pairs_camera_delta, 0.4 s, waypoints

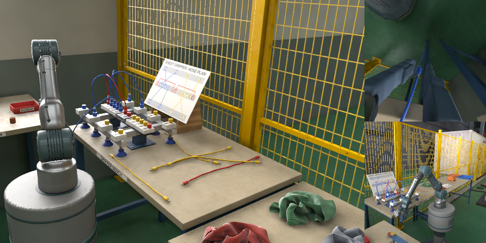R -645 123 1964, 11 86 50, -69 -31 66, 24. Base. Camera 1599, 4 -94 -34

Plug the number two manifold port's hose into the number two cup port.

position x=+19 y=+26 z=+29 rotation rx=+1.8 ry=-0.2 rz=-0.1 | base forward=+0 left=+0 turn_left=+0.0
